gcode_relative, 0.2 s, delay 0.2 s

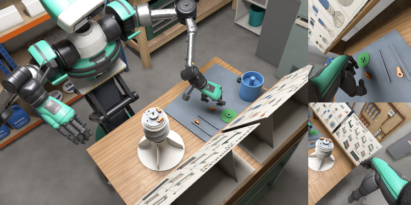R 472 -280 1275, 0 0 -100, 94 34 0, 96, tips 15 -12 123, 21 106 124, 4 106 125, -13 107 122, -28 104 102. L 542 302 925, -9 18 -98, -91 -42 1, 22, tips 17 -21 107, 17 -73 107, 6 -43 74, -10 -40 66, -21 -39 60. Base. Camera 1040 -304 1964, -53 31 -79, 63 77 -12

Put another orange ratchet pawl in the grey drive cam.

T2 G91 G1 X0.0 Y0.6 Z-0.7 A0.0 B0.0 C0.0 S22.2
